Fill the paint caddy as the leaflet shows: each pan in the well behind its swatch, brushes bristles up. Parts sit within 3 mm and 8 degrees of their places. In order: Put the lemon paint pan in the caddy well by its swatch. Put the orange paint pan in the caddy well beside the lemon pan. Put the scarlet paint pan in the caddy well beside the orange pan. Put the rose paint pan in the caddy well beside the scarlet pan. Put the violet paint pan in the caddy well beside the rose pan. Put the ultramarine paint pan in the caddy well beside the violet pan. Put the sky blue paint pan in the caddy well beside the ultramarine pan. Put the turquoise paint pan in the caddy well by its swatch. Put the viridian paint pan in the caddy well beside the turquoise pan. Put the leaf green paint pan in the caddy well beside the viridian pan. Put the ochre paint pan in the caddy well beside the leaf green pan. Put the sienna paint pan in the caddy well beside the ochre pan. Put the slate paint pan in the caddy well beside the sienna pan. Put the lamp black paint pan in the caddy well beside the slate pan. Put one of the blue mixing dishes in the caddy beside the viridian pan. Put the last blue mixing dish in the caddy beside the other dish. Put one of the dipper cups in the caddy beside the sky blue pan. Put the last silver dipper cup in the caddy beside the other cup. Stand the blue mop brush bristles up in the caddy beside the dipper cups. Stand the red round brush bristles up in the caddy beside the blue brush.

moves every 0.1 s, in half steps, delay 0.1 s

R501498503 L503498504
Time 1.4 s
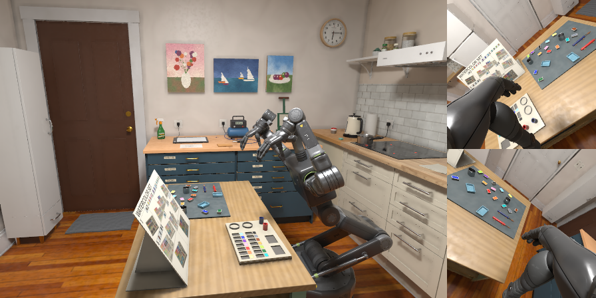C513 R547596657500600500400500493096t515488623i521606624m504606625r487607622l472604602e572576733 L558584552500600500600500507096t515512623i521394624m504394625r487393622l472396602e613596515

R505490503e493500497 L505490503
R508474502499500502500e486496491 L508474502499500502500e504480500
R513454502e484484488 L512454503e508462502
R510442503e486472487 L512440503e503450504
R507432503499500502500e494464486 L507432503499500502500e499442506
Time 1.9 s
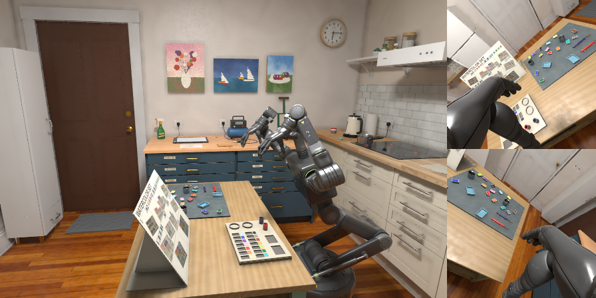C513 R548590657499600500400499493096t515488623i521606624m504606625r487607622l472604602e570575732 L559578552499600500600501507096t515512623i521394624m504394625r487393622l472396602e613592515

R503442504e500462491 L503440504e497450505
R499450502e502464492 L499448502e500454504
R497458501e504464496 L497456501e501458503
R499456502e504464496 L497456501e501458503
R499456502e506464496 L498456504e498458504
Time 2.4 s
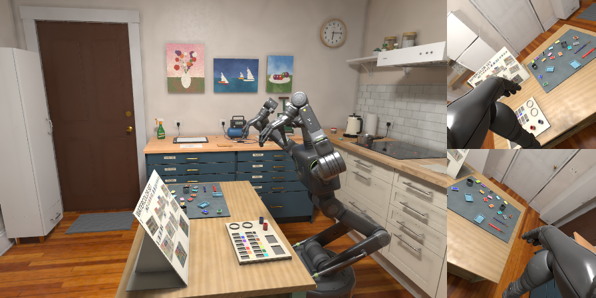C513 R548576657499600500400499493096t515488623i521606624m504606625r487607622l472604602e570564729 L559565552499600500600501507096t515512623i521394624m504394625r487393622l472396602e614578517

R496458503501500498500e504466496 L496456503500500500500e498460504
R495470502e501472498 L495468502501500498500e504464500
R495486502 L493486501e505476498
R496498503
L499502502
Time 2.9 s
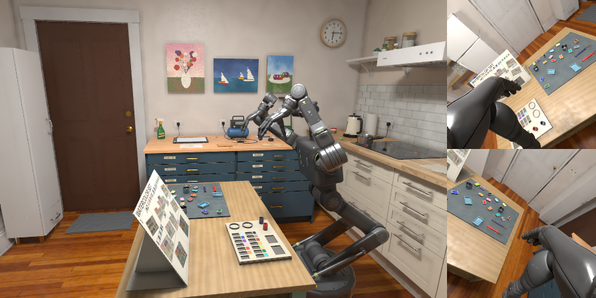C513 R547571657500600500400500493096t515488623i521606624m504606625r487607622l472604602e571559729 L558559552500600500600500507096t515512623i521394624m504394625r487393622l472396602e614571517

L501496503500500500500
hold
hold
B500500501
B501500507
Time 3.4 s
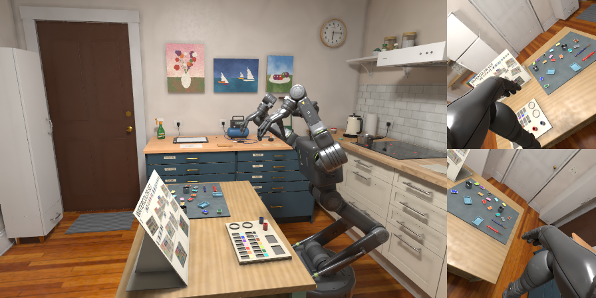C513 R547571657500600500400500493096t515488623i521606624m504606625r487607622l472604602e571559729 L558559552500600500600500507096t515512623i521394624m504394625r487393622l472396602e614571517

R502498501 B504501516
B506502525
B508503534
B510503543
B512503552
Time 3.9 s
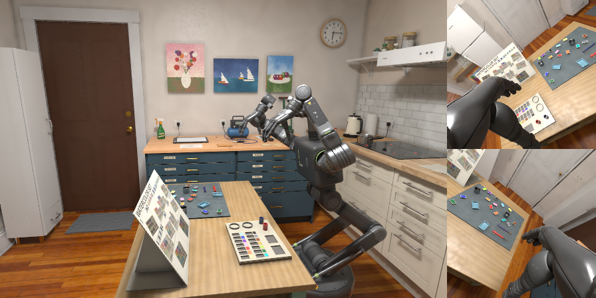C513 R543571647500600500401500485096t515488623i521606624m504606625r487607622l472604602e563559723 L563559544500600500599500515096t515512623i521394624m504394625r487393622l472396602e621571513

B513504560
B515505567
B517506573
B518506577
B518506580
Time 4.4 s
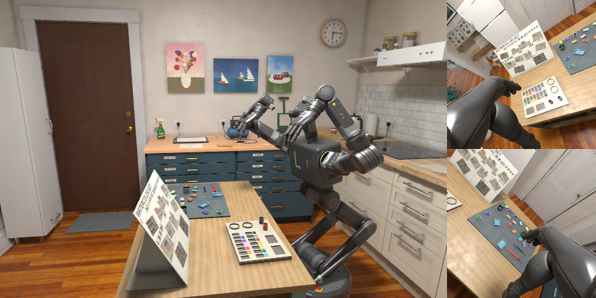C513 R539571618500600500407500463096t515488623i521606624m504606625r487607622l472604602e542559697 L582559522500600500593500537096t515512623i521394624m504394625r487393622l472396602e643571506

B519506583
B519507587
B519507587
B519507586
B520506584
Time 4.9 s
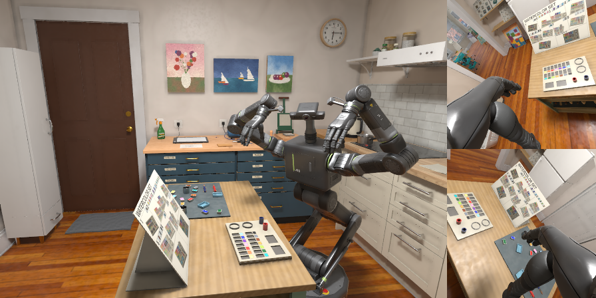C513 R543571580500600500423500437096t515488623i521606624m504606625r487607622l472604602e522559657 L613559501500600500578500563096t515512623i521394624m504394625r487393622l472396602e676571504

B519506582
B518506578
B516506574
B515505568
B514504561
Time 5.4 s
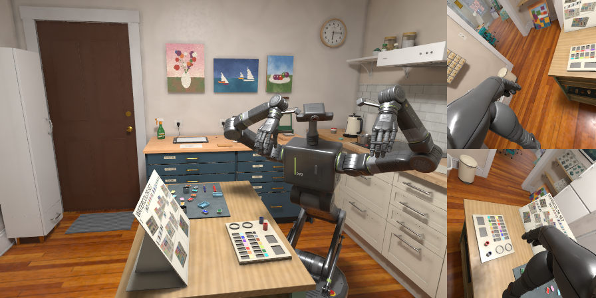C513 R557571546500600500443500418096t515488623i521606624m504606625r487607622l472604602e515559614 L646559490500600500557500582096t515512623i521394624m504394625r487393622l472396602e706571511

B513504555
B511503546
B508503538
B506502528
B504501519
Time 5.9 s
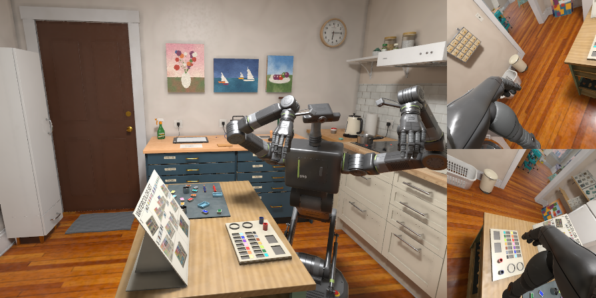C513 R570571528500600500458500409096t515488623i521606624m504606625r487607622l472604602e518559586 L667559488500600500542500591096t515512623i521394624m504394625r487393622l472396602e724571521

B503500510
hold
hold
hold
hold
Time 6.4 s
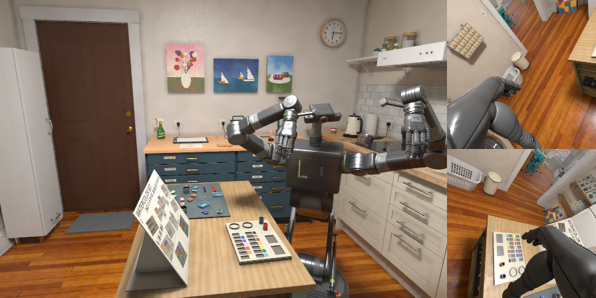C513 R572571526500600500461500408096t515488623i521606624m504606625r487607622l472604602e518559581 L670559489500600500539500592096t515512623i521394624m504394625r487393622l472396602e727571523

hold
hold
hold
E491500
E470500
E439500
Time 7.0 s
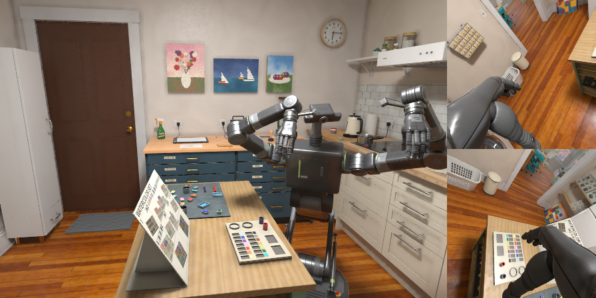C513 R572571526500600500461500408096t515488623i521606624m504606625r487607622l472604602e519559581 L670559488500600500539500592096t515512623i521394624m504394625r487393622l472396602e727571523

E407500
E377500
E355500
E341500
E337500
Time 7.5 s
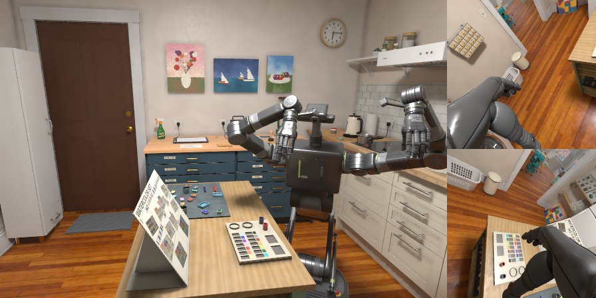C513 R572571526500600500461500408096t515488623i521606624m504606625r487607622l472604602e519559581 L670559488500600500539500592096t515512623i521394624m504394625r487393622l472396602e727571523

E343500
E359500
E384500
E416500
E450500
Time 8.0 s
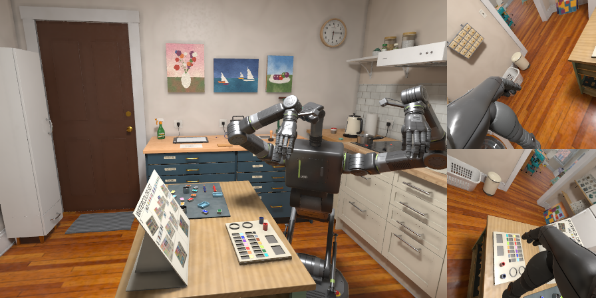C513 R572571526500600500461500408096t515488623i521606624m504606625r487607622l472604602e519559581 L670559489500600500539500592096t515512623i521394624m504394625r487393622l472396602e727571523

hold
hold
hold
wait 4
Ri499500500m500491500r500498500
Ri497500500m500470494r500475500l501490505
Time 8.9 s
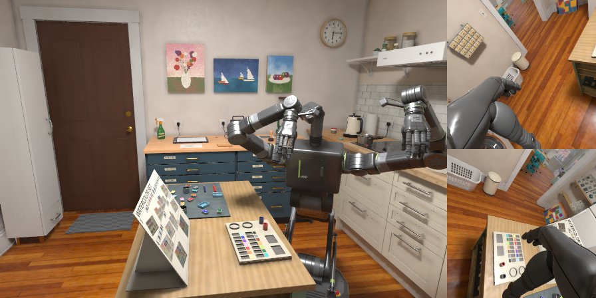C513 R572571526500600500461500408096t515488623i521606624m504606625r487607622l472604602e519559580 L670559488500600500539500592096t515512623i521394624m504394625r487393622l472396602e727571523

Ri495500500m501447474r501445484l504460505
Ri495500500m502449453r502441459l507438484
Rm502470457r502461446l506448457
Rr502487462l503475456
Rl500497475
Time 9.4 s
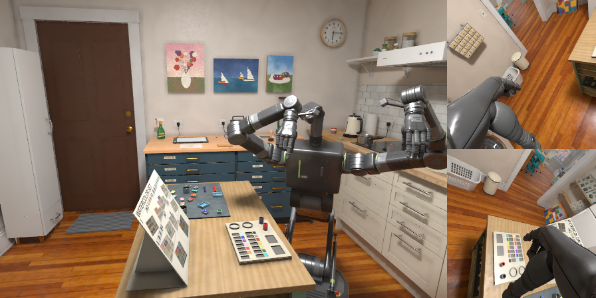C513 R572571526500600500461500408072t515488623i515605624m506544579r489540575l479538577e519559581 L670559489500600500539500592096t515512623i521394624m504394625r487393622l472396602e727571523

Rm500499498r500500496l500500493
Rr500500498l501500498
R500500502500500498500l501500498
R504502503499500494500
R510504501500500488500l500500498
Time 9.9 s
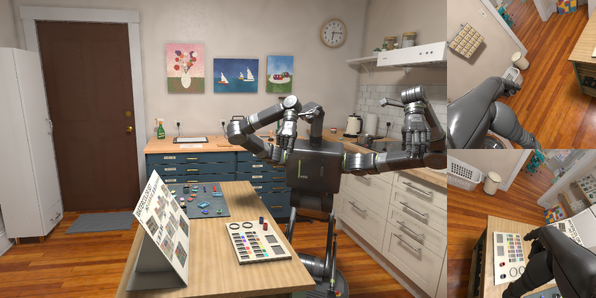C513 R572571526500600500461500408072t515488623i515605624m506543575r490540566l479538562e519559580 L670559489500600500539500592096t515512623i521394624m504394625r487393622l472396602e727571523

R518506501501500482500e493504505
R526510500500500476500e491506507
R532512501501500468500l500501499e487510508
R540512504502500460500e485514508
R546510505505502452500e482516510
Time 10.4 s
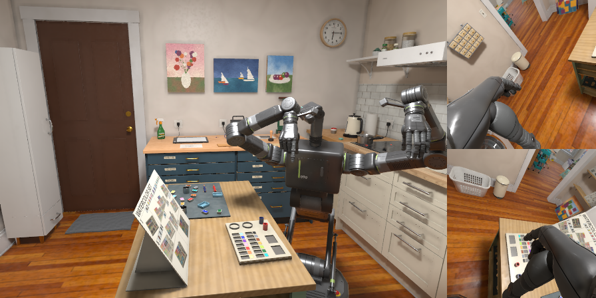C513 R579574526519598500462508408072t515488623i515605624m506543575r490540566l479539560e517561581 L670559489500600500539500592096t515512623i521394624m504394625r487393622l472396602e727571523

R551506510508506445500e482516512
R557502512511508439500e480522509
R560494515514510431500e478524513
R562484517519512424500e476528515
R562472519527516415500e473528520
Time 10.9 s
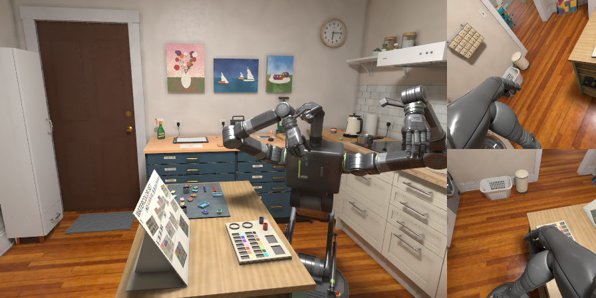C513 R594574528562578505466533412072t515488623i515605624m506543575r490540566l479539560e513565584 L670559488500600500539500592096t515512623i521394624m504394625r487393622l472396602e727571523

R558458521534518410500e473530520
R548444519540522407500e474528523
R536432515547524402500e474530524
R521422507556526397500e472536526
R500414498562526394500e472538526
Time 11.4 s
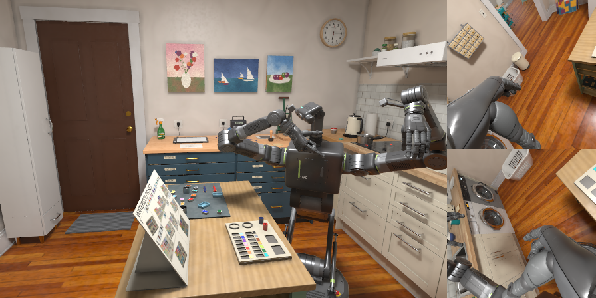C513 R607560531599512505494574433072t515488623i515605624m506543575r490540566l479539560e507571589 L670559489500600500539500592096t515512623i521394624m504394625r487393622l472396602e727571522

R480412487571526391500e472538526
R457410475575526390500e473536532
R433422464581526387500e475540533
R410434450584526383500e474540537
R389452441586524381500e476538539
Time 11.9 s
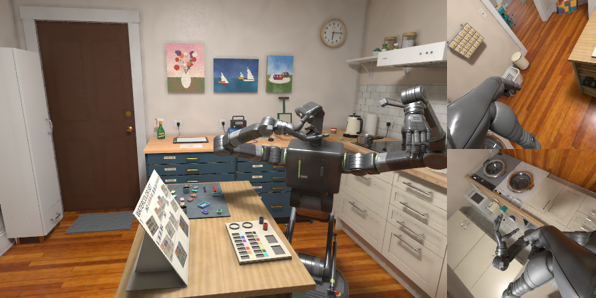C513 R598537524571438466558578478072t515488623i515605624m506543575r490540566l479539560e501579596 L670559489500600500539500592096t515512623i521394624m504394625r487393622l472396602e728571523

R372476437587522379500
R356502434585522377500
R348532435583524375500
R347560443579526376500
R349586455574528380500
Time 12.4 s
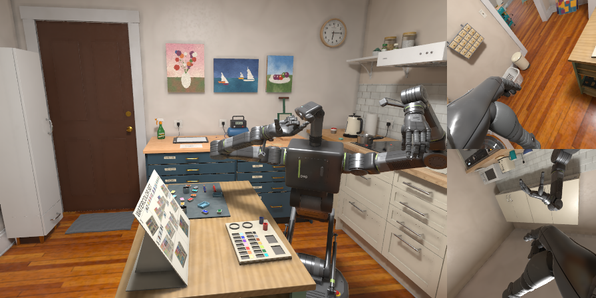C513 R563537506494449414600500493072t515488623i515605624m506543575r490540566l479539560e496587605 L670559489500600500539500592096t515512623i521394624m504394625r487393622l472396602e728571523

R353608468570532379500e487524545
R361628485566536382500
R374640504561542386500
R388648522558544393500e494518542
R403650538553548401500e496512540
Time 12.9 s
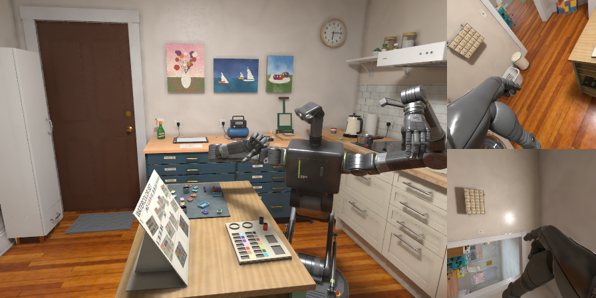C513 R529568501456529415554433449072t515488623i515605624m506543575r490540566l479539560e493593615 L670559489500600500539500592096t515512623i521394624m504394625r487393622l472396602e727571523

R415648552550552410500e496510540
R430642564546554418500
R442632576543556426500
R455620582540554435500
R465606586538552445500
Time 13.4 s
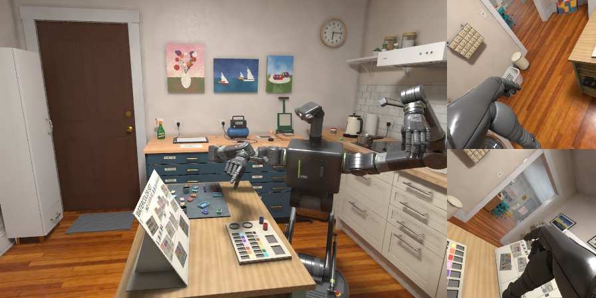C513 R512605516469583454478447418072t515488623i515605624m506543575r490540566l479539560e493597624 L670559489500600500539500592096t515512623i521394624m504394625r487393622l472396602e727571523

R475590585535550455500
R481576584532546462500
R486564579529542468500
R491552572526538474500
R495542562521532479500
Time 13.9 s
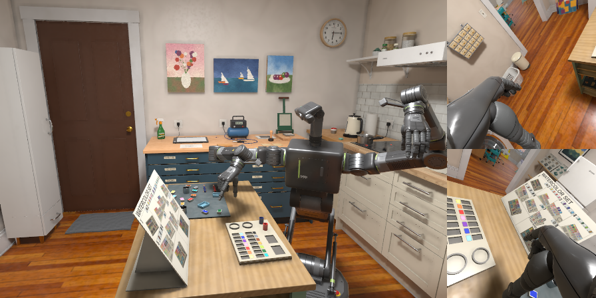C513 R507626537490599486435483426072t515488623i515605624m506543575r490540566l479539560e493599631 L670559489500600500539500592096t515512623i521394624m504394625r487393622l472396602e727571523

R498532552518526485500
R498522540514520490500
R500514528511514494500
R500506516
R501502508
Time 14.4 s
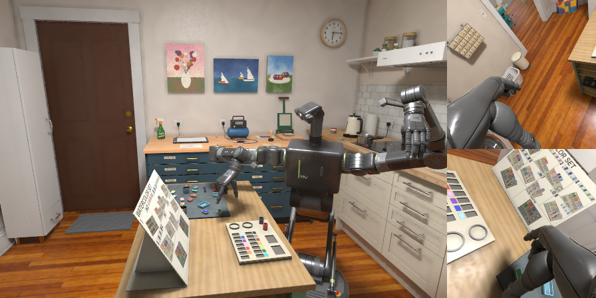C513 R507632548499600499422499438072t515488623i515605624m506543575r490540566l479539560e493599634 L670559489500600500539500592096t515512623i521394624m504394625r487393622l472396602e727571523

hold
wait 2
R502496500500500498500
hold
R500498500500500500500
R500498502
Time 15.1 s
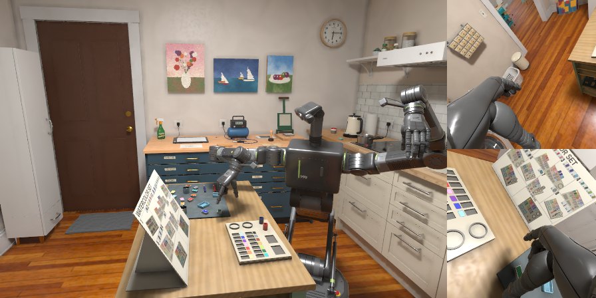C513 R507633548500600500421500438072t515488623i515605624m506543575r490540566l479539560e493599634 L670559489500600500539500592096t515512623i521394624m504394625r487393622l472396602e727571523

hold
hold
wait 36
R484496516500496500500t500501501i500494502
R465492533500490500500t500507502i500487502
R437492557500482500500t500512501i500484501
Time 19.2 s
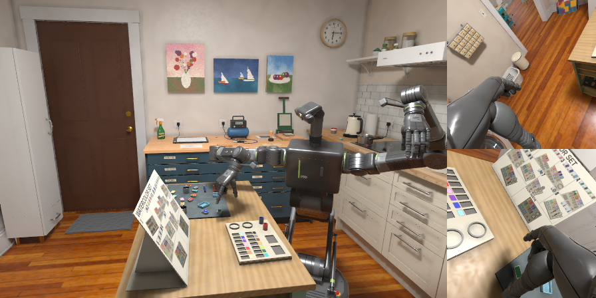C513 R505632549500600500422500437070t515488623i515602625m506543575r490540566l479539560e493599635 L670559488500600500539500592096t515512623i521394624m504394625r487393622l472396602e727571523

R422496573500476500500t500512501i500488500
R411498580498474500500t500510500i500490500
R409498582498474500500t500510500i500489500
R409498580500474500500t500511500i500490500e545498590
R409498582500474500500t500510500i500496500e543504575
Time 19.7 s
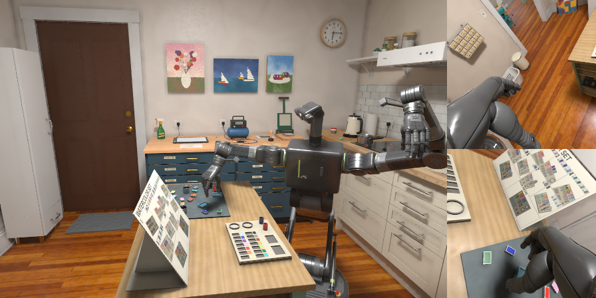C513 R486632566500600500436500423041t515506625i515581626m506543575r490540566l479539560e501598661 L670559489500600500539500592096t515512623i521394624m504394625r487393622l472396602e727571523

R409498580500474500500t500509500i500497500
R409498582500474500500t500501500i500495500m500500499
R411498580500472500500i500498500m500501500
R409498580500472500500t500502500
R409498580500474502500t500505499i500496499m500500499r500500499l500500499e507510509
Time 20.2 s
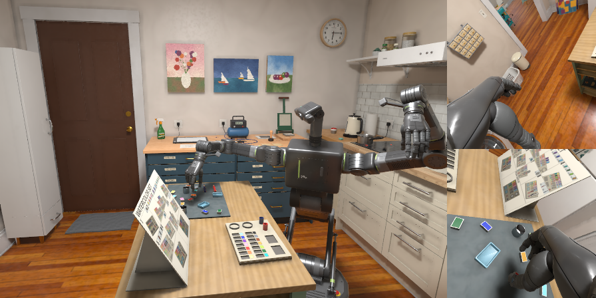C513 R464632585501600500454500411032t515513625i515575626m506544574r490540566l479539560e509598674 L670559489500600500539500592096t515512623i521394624m504394625r487393622l472396602e727571523

R409498580500474502500t500502500i500501500m500499500r500501500l501500500e497510495
R409500580500472502500t500502500r500500501e490510486
R410504578500472500500m500500501r500500501e478504470
R412510576500472500500t500501500e472500459
R416524577502474500500e465500448
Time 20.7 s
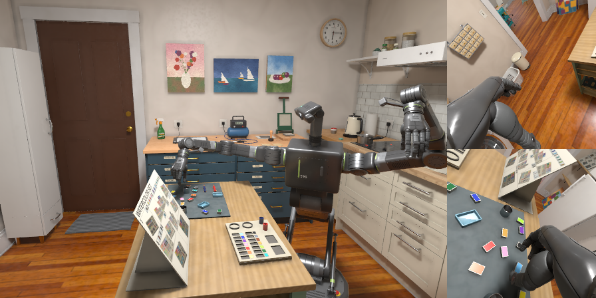C513 R442632604501600499474499403028t515517625i515576626m506543574r490540566l479539560e508600673 L670559489500600500539500592096t515512623i521394624m504394625r487393622l472396602e728571523

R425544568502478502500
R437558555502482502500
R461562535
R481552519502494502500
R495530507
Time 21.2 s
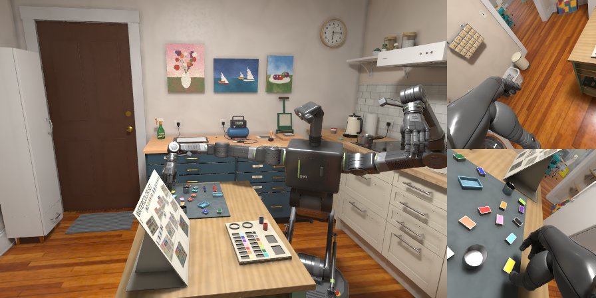C513 R428644617501600500489500401028t515517625i515577626m506543575r490540566l479539560e501599661 L670559489500600500539500592096t515512623i521394624m504394625r487393622l472396602e728571523

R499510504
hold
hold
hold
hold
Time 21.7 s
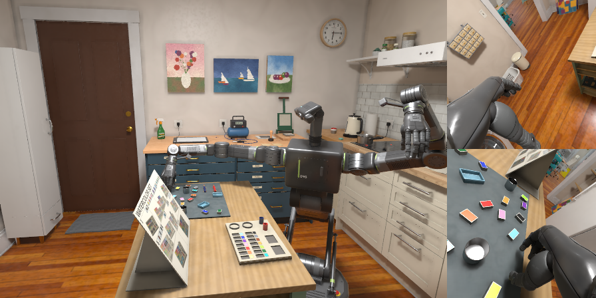C513 R427647618500600500489500401028t515517625i515577626m506543575r490540566l479539560e501600660 L670559489500600500539500592096t515512623i521394624m504394625r487393622l472396602e728571523

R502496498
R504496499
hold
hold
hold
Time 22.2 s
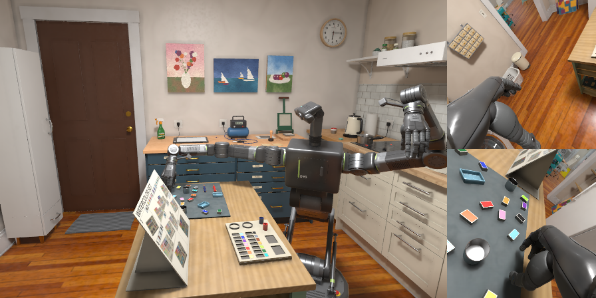C513 R427647618500600500489500401028t515517625i515577626m506543575r490540566l479539560e501600660 L670559489500600500539500592096t515512623i521394624m504394625r487393622l472396602e728571523

R503476507
R508456517500502500500
R518448545500506500500
R528462573500510500500
R530492585500512500500
R527522577500510500500
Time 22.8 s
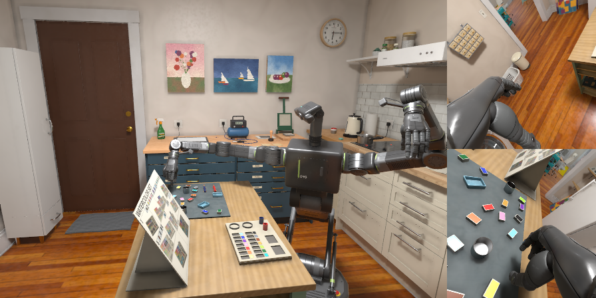C513 R430640625500600500486500401028t515517625i515577626m506543575r490540566l479539560e504599666 L670559489500600500539500592096t515512623i521394624m504394625r487393622l472396602e728571523

R519540549500506500500
R511538524
R505522505
R502508500
hold
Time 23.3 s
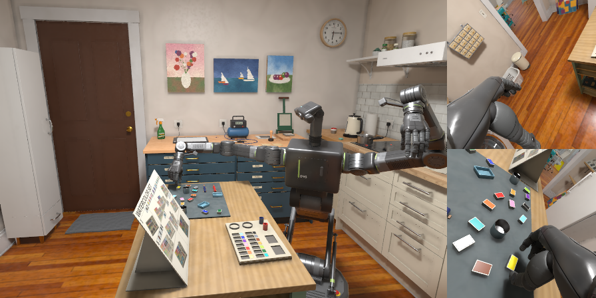C513 R434647636500600500481500402028t515517625i515577626m506543575r490540566l479539560e510601675 L670559489500600500539500592096t515512623i521394624m504394625r487393622l472396602e728571523

R500498500500502500500
hold
hold
R504516499t500506500i500494500
R504532501t500511500i500489500
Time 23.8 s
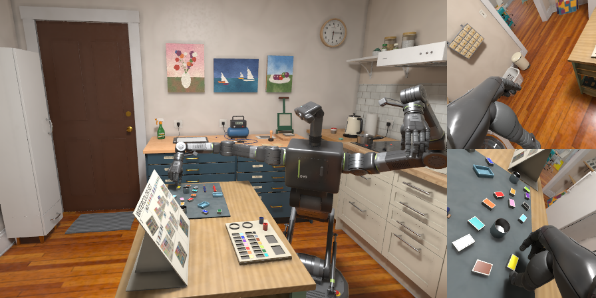C513 R433647636500600500481500402028t515517625i515577626m506543575r490540566l479539560e510601675 L670559489500600500539500592096t515512623i521394624m504394625r487393622l472396602e728571523

R504530501t500505499i500495499m500500499r500500499l500500499
R502514500t500501500i500498500m500501500l499500500
R502502498t500499500i500497500
Rt500505499i500494499m500500499
Rt501511498i501488498m500500497r500500497l501500497
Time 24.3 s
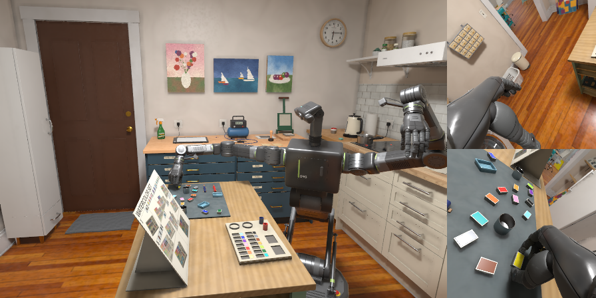C513 R434652636500600500481500402018t515523624i515569626m506544574r490540566l478539560e510602676 L670559489500600500539500592096t515512623i521394624m504394625r487393622l472396602e728571523

R502492498t500501500i500499500m500499500r500500501l501500500
R505470491498502500500t500505499i500494499m500499500r499500500l501500500
R511446479498504498500t501511498i502489497m500500498r500501498l500500498
R525434451498510498500t501514497i502486496m500500497r500500497e516494516
R542438423498516500500m500500497r500500497l501500497e519498523
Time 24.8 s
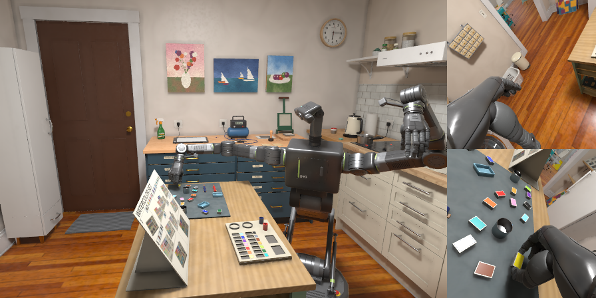C513 R435648635500600499479499402014t515525624i515566625m506543573r490540565l479539558e511601676 L670559489500600500539500592096t515512623i521394624m504394625r487393622l472396602e728571523

R553456399498520500500t501515496i501486496m500500497r500500497l501501498
R557474391498522500500t501514496m500500497l501501498
R559488385496522499500t501513497m500500497r500500497l500500498
R559494387496522499500i502487496m500500497r500501497l500500498
R561498388496522499500m500500497l500500498
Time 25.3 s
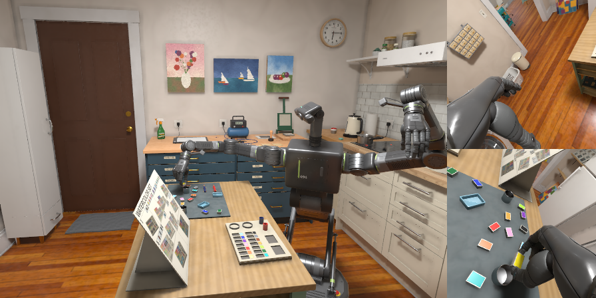C513 R446639613500600498465498406014t515526624i515566625m506543568r490540560l479540554e515599680 L670559489500600500539500592096t515512623i521394624m504394625r487393622l472396602e727571523

R559498387496524499500t501512497i502488497m500500497r500501498l500501498
R559498385496524499500m500501498r500501498
R559498385496524497500e469496463
R559498387496522497500e464506456
R559498389496522499500m500501499r499501499l500501499
